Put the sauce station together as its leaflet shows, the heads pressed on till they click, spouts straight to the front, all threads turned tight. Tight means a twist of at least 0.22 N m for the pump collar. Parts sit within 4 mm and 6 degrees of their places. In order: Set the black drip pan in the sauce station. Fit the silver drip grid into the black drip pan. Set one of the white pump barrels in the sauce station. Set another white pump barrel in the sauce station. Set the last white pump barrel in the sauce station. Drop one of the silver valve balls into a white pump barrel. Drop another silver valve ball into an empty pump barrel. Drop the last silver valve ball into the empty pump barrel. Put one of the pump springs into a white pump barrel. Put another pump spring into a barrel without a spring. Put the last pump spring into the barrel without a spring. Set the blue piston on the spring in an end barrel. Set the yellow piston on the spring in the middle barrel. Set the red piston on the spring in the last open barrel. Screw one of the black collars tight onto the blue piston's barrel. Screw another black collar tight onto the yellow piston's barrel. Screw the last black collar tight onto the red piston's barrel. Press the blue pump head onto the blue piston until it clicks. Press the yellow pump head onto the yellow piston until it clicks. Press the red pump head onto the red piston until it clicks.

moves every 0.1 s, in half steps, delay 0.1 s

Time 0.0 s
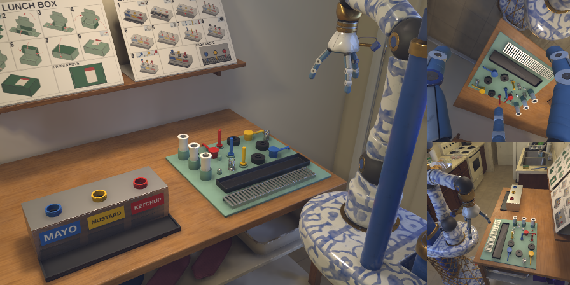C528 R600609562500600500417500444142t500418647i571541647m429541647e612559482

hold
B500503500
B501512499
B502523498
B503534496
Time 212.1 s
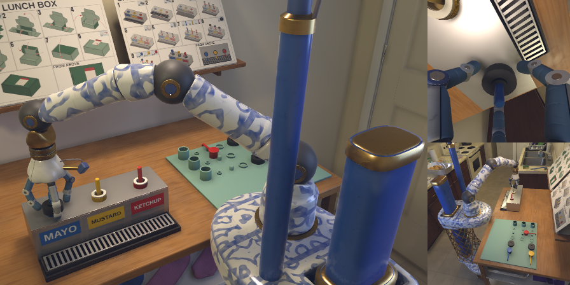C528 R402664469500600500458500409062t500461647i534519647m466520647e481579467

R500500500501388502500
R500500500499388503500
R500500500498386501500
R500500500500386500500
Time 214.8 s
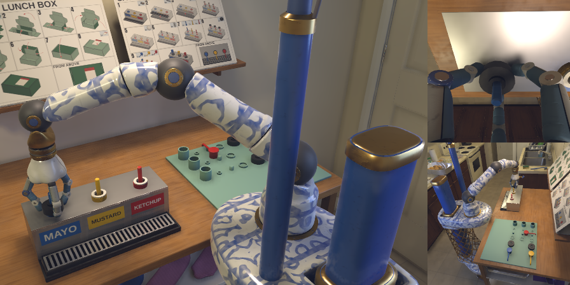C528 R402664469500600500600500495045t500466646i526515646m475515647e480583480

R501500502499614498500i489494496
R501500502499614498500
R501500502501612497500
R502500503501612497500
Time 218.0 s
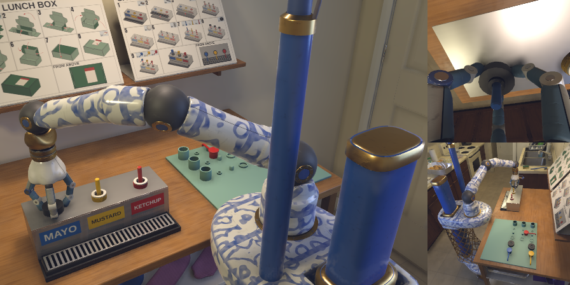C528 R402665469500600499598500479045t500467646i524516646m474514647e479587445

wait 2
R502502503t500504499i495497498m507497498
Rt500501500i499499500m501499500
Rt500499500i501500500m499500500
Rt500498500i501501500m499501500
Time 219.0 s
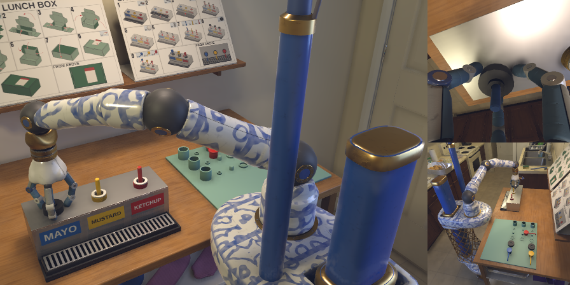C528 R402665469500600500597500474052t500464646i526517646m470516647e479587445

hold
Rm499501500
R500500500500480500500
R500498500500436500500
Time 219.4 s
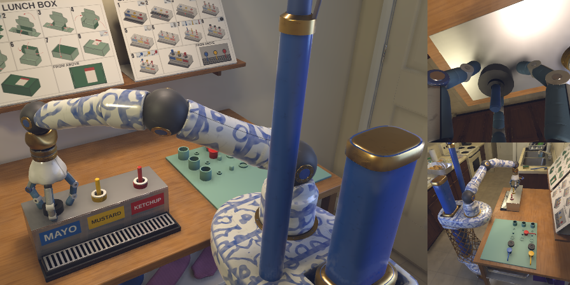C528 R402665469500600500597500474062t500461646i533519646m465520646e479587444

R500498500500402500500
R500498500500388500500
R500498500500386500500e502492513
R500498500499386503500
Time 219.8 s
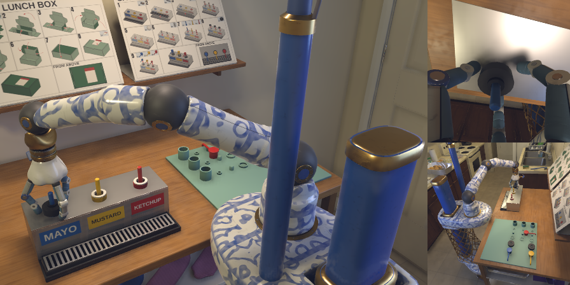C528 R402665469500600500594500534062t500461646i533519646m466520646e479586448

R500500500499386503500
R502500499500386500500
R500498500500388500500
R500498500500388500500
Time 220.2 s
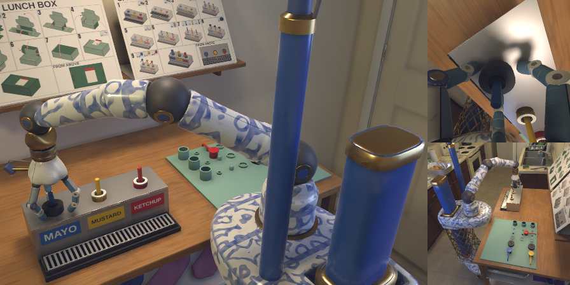C528 R402665469500600500538500592062t500461646i533519646m466520646e479584451

R500498500500388500500
R500498500498386501500
R500498500498386501500
R501498502500386500500e503496515
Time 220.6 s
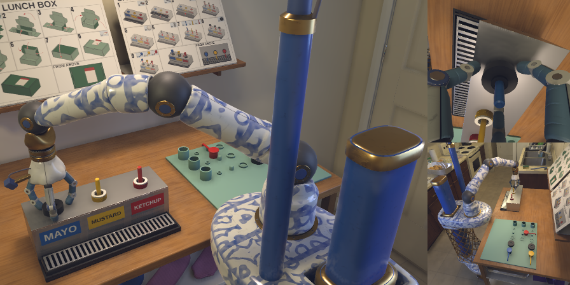C528 R402665469500600500458500591062t500461646i533519646m466520646e480582456

R500500500500386500500
R501500497500386500500
R500498500499386503500
R500498500498388501500
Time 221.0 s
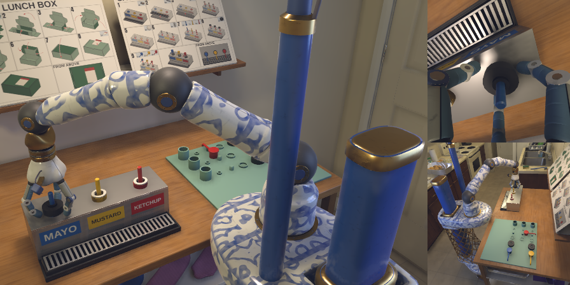C528 R402665469501600501405500530062t500461646i533519646m466520646e480581460

R500498500500388500500
R500500500500388500500
R502498499500386500500
R503498501500386500500
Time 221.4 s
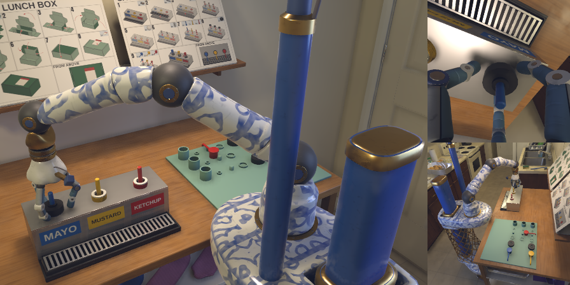C528 R402665469500600500413500451062t500461646i533519646m466520646e480580465

R500498500501386502500e503498515
R500498500499388503500
R502500499500386500500
R501500502500386500500
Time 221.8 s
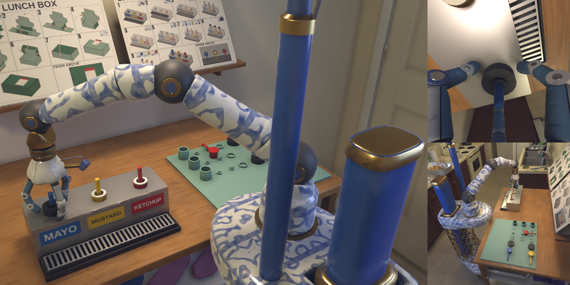C528 R402665469499600500477500403062t500461646i533519646m466520646e481580469

R500500500500386500500
R500498500500386500500
R500498500500386500500
R500498500499388503500
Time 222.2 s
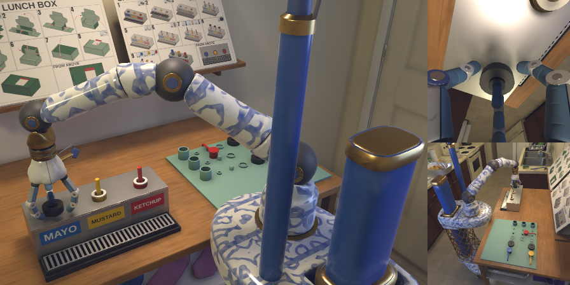C528 R402665469500600500557500418062t500461646i533519646m466520646e481581474

R500498500499394503500
R500498500500406500500
R500500500500416500500
R500500500500438500500e500510524
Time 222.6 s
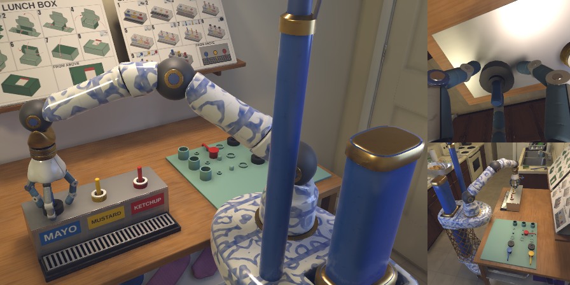C528 R402664469500600500598500480062t500461646i533519646m466520646e480582478

R500498500500470500500
hold
hold
hold
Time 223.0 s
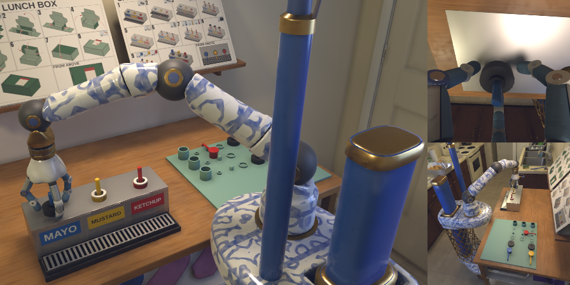C528 R402664470500600500600500508062t500461646i533519646m466520646e480584481

hold
Rt500502500i498499500m502499500
Rt500505500i497498500m504498500
Ri497498500
Rt500505500i497498500m504498500
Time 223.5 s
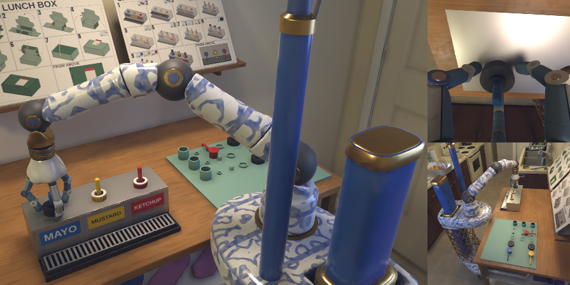C528 R402664469501600500600500508056t500464646i531518646m468519646e480584481

Rt500499500i497498500m504498500
Rt500499500i497498500m504498500
Ri497498500m504498500
Ri497498500m504498500
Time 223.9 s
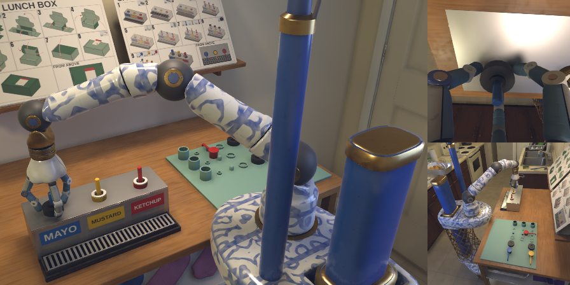C528 R402664469501600500600499508050t500464647i528516646m472516646e480584481

Ri501500500m504498500
Rt500504499i496498499m504497499
Rt500509498i491495497m509495497
Rt500512497i486492495m513492494
R500500500500508500500m513492494
R502500499500544500500t500510497
R501500502500586500500
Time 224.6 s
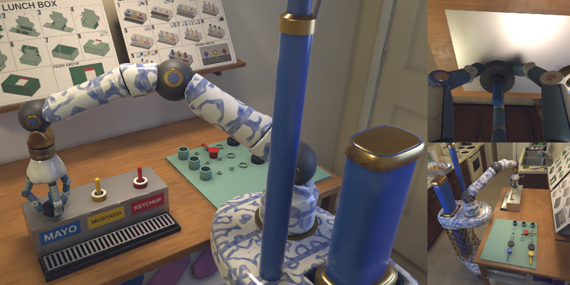C528 R402665469501600500600499506046t500467646i526515646m475515646e480584481

R501500502500606500500
R501500502500610500500
R501500502500612500500
R501500502499612498500
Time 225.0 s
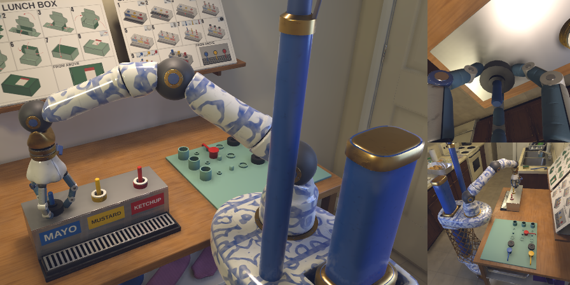C528 R402665469500600500581500441046t500467646i526515646m474515646e481582478

R502500503499612498500
R502500503501610497500
R502500503501612497500
R502500503500610500500
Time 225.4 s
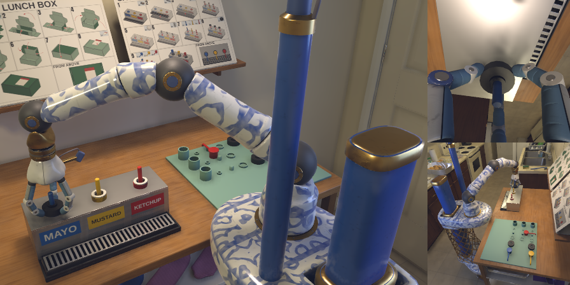C528 R402665469500600500512500401046t500467646i525516646m473515646e481581474

R505500504500610500500
R505500504501612497500
R505500504501610497500
R505502504499612498500
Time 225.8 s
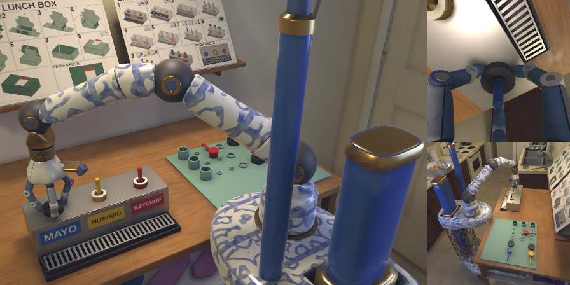C528 R401665469500600500437500422046t500468646i525517646m473516646e481580469

R505502504499612498500
R505502504501610497500
R504502502501612497500
R506502501501612497500
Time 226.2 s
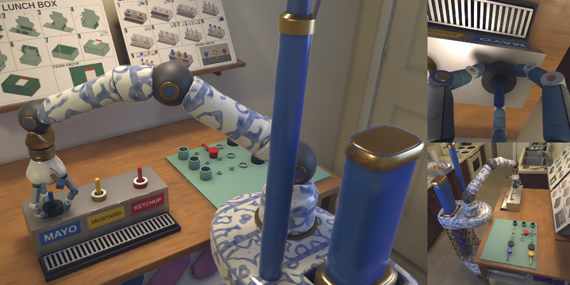C528 R401665469500600500400500492046t500469646i526517646m475517646e480580465

R507502503499610498500e500502471
R507502503500610500500
R506502501502612499500
R506502501501612497500
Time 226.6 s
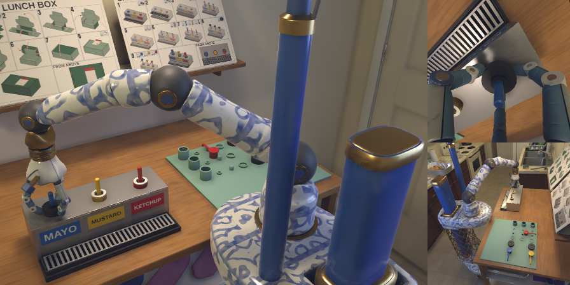C528 R401665469499600500425500566046t500469646i527516646m476517645e480581460

R506502501499610498500
R506502501499610498500t500508498i485493495m511491496
R504502499501610497500i484494494m510491496
R503502501501612497500
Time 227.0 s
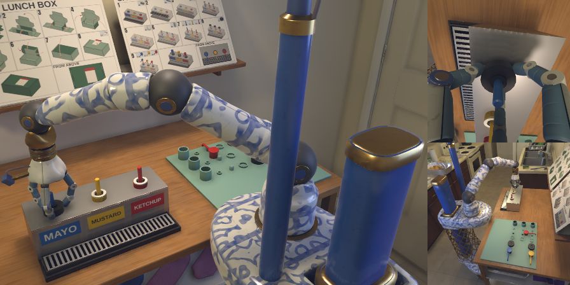C528 R402665469499600500496500600046t500467646i528515646m477516645e480582456

R503502501499612498500
R503502501499610498500
R503502501501612497500
R503502501502612499500
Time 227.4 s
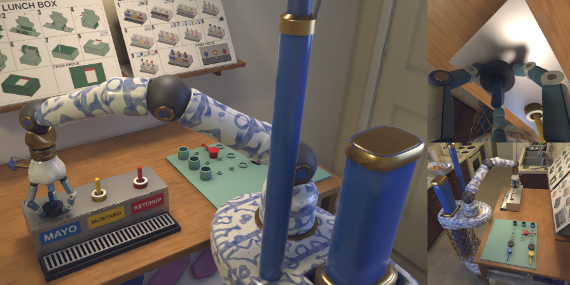C528 R402665469500600499569501572046t500466646i526515645m475515646e479583452

R501502502502610499500
R501502502500604500500
R501502502500568500500i486497496m509489496
Rt500511496i488500497m506484496
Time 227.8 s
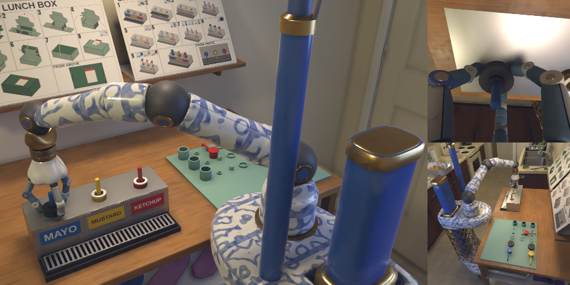C528 R402665469500600500600500502045t500466647i525512645m479521645e479585448

Ri487502497m503481496
Ri487503497m502479496
Rt500508498i490502498m504487497
R498500501500504500500t500503499i497500499m501495499
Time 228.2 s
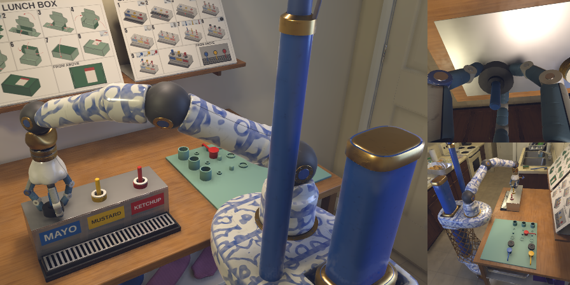C528 R402665469500600500600500492045t500466646i525512645m480521645e479585448

R500500500t500499500i501499500m500501500
Ri502499500m499501500
Rt500499500i502500500m498500500
Rt500498500i502501500m497500500
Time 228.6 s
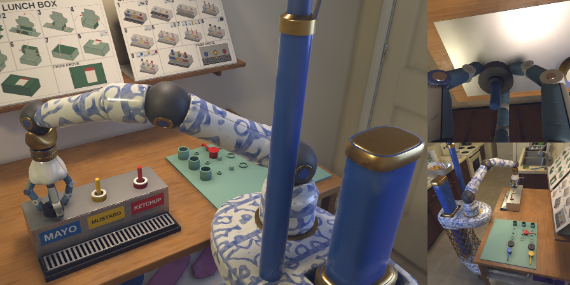C528 R402665469500600500600500491049t500464646i527511645m479524645e479585448

Rt500494500i506504500m492502500
Rt500494500i507507501m488500501
Rt500497500i506507501m489498501
Rm493497501
Rt500501500
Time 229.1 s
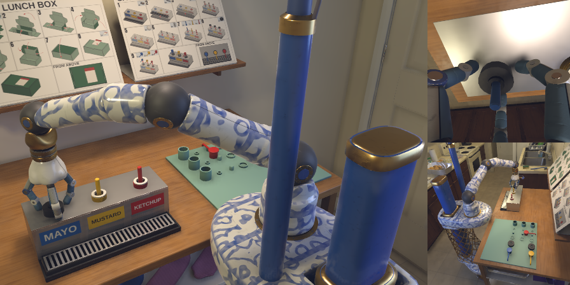C528 R402665469500600500600500490063t500458646i534518646m468523646e479585448

hold
R500498500m499499500
R500488500i501501501
R501474502
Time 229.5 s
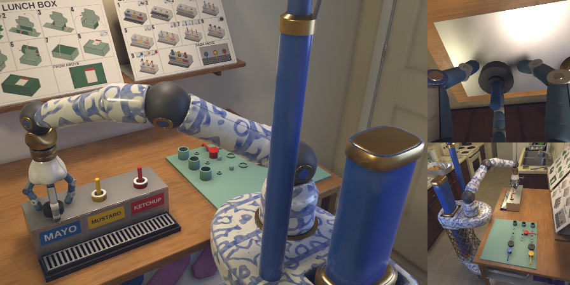C528 R402665469500600500600500490065t500459646i535519646m465521647e479585448

R502450503
R506428506500498500500
R521412517500492500500
R540410531500482500500e536450507
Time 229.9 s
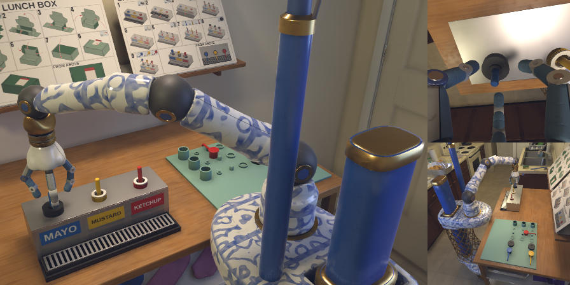C528 R403653470499600500600501491066t500459646i536520647m465520647e481582449

R563426547499470498500e547438509
R577448557499458498500
R588470566502446499500
R590486570502440499500
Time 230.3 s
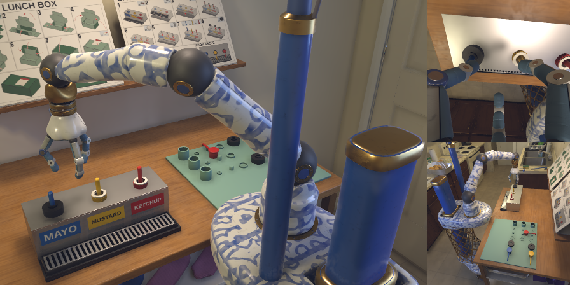C528 R417639480499600499599501516066t500459646i536520647m465520647e491569451

R592498568502436499500
R590506570502436499500
R590512570502436499500
R589516568502436499500
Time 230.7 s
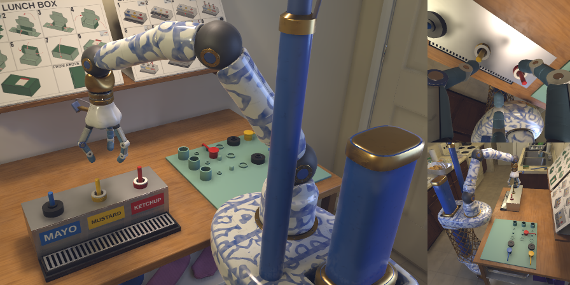C528 R436639495499600500582501558066t500459646i536520647m465520647e505557458

R589520568502436499500
R589524568502436499500
R587526569502438499500
R587526569501436497500
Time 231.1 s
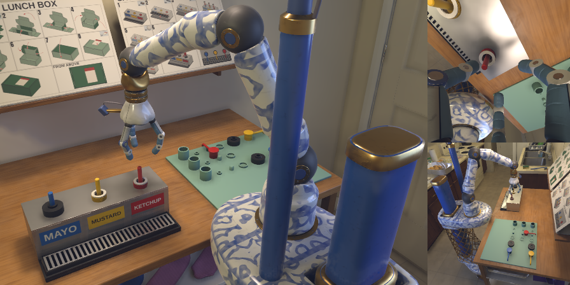C528 R455644510499600500547500588066t500459646i536520647m465520647e516550465

R586526567500436500500
R589528568500436500500
R588528566502436499500
R586528567502436499500
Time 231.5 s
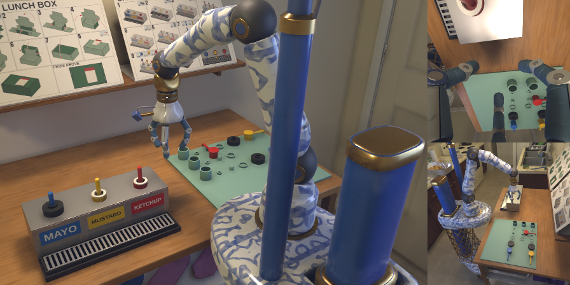C528 R474650524500600500502500600066t500459646i536520647m465520647e523548472

R586528567502438499500
R586528567502438499500
R586528567502436499500e500508532
R587528569500434500500
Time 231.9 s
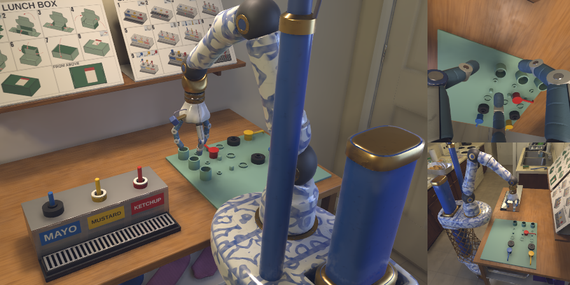C528 R492656538500600500458500591066t500459646i536520647m465520647e526548478

R586528567502436499500
R587528569502436499500
R586528567502436499500
R586528567502436499500
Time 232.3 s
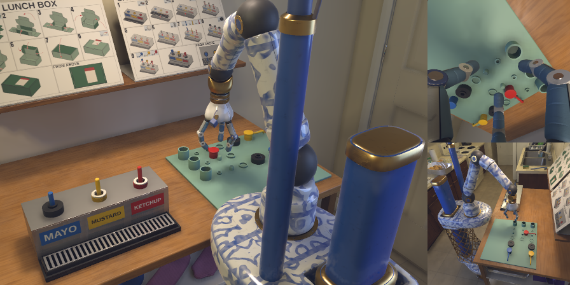C528 R511662552499600500421500562066t500459646i536520647m465520647e526550487

R586528567502440499500
R586528567502444499500
R587528569500452500500
R585528566500464500500
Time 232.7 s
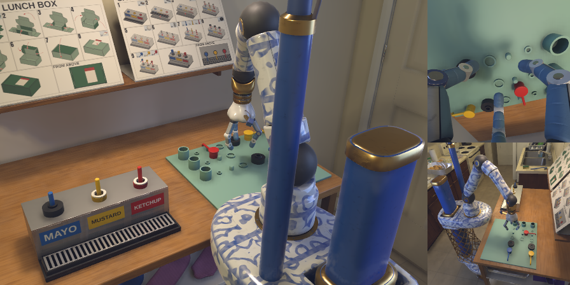C528 R529668566500600500403500524066t500459646i536520647m465520647e529554501

R576530560503478501500
R561532548503490501500e513530549
R539528529
R517524515
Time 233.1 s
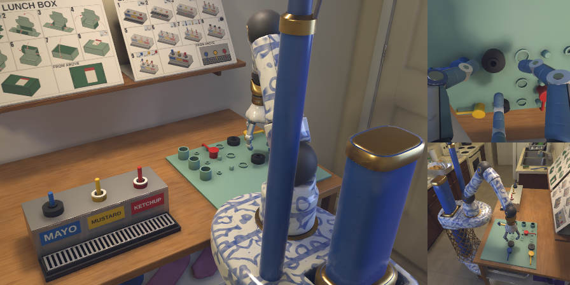C528 R544675578499600499400499510066t500459646i536520647m465520647e534561514

R505514504
hold
R499500498
hold
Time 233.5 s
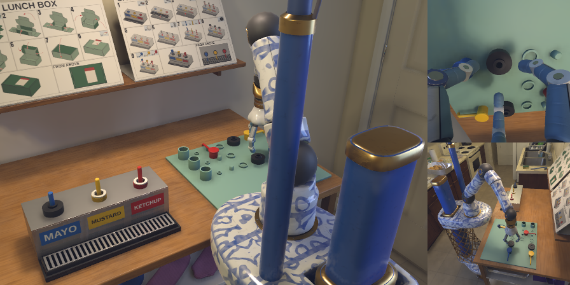C528 R545677579499600500400499510066t500459646i536520647m465520647e534563517

hold
R500506500500496500500
R499516498500492500500
R501528497501486497500
R499536496501480497500
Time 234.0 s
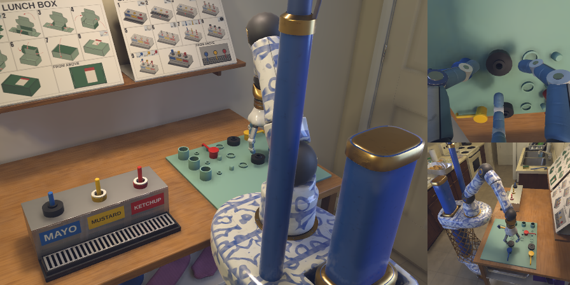C528 R545679579499600500400499507066t500459646i536520647m465520647e535564517

R501538497500484500500
R502536499
R502528499
R499520498
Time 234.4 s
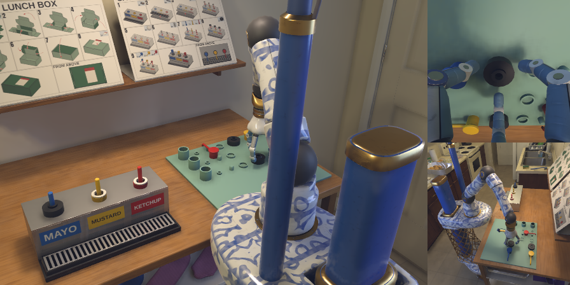C528 R546687578500600500400500497066t500459646i536520647m465520647e535567521

R500510500
hold
R500500500
hold
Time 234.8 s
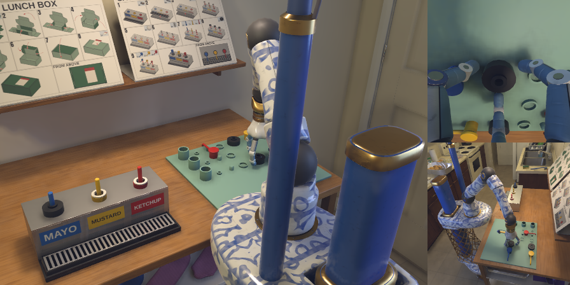C528 R546690578500600500400500497066t500459646i536520647m465520647e535568522

Rt500502500i497499500m502499500
Rt500505500i495498500m504498500
Ri495498500
Rt500505500i495497500m504498500
Rt500505500i495497500m504497500
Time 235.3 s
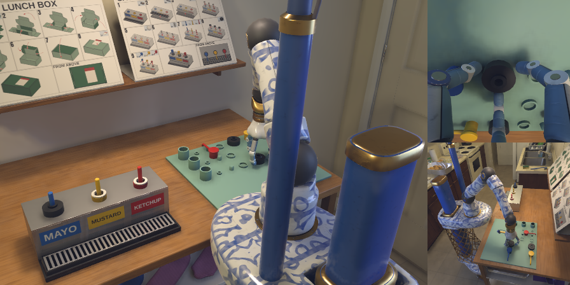C528 R546690578500600500400500497057t500463646i532518647m468519647e535568522

Rt500505500i495497500m504497500
Rt500504500i495497500m504498500
Rt500501500i499499499m501500500
Rt500503499i495497498m505498499
Rt500507498i490494496m509495497
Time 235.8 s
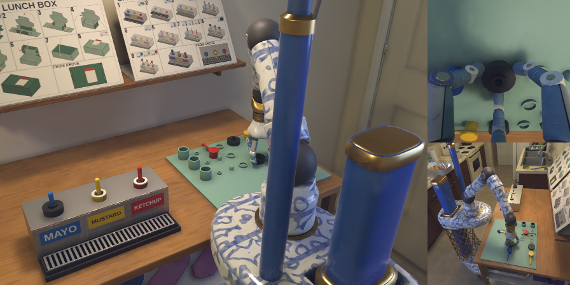C528 R546690578500600500400500497049t500467647i528516647m471517647e535568522

R500498500t500509497i488493496m512493496
R500488500
R499476498500498500500
R493456493
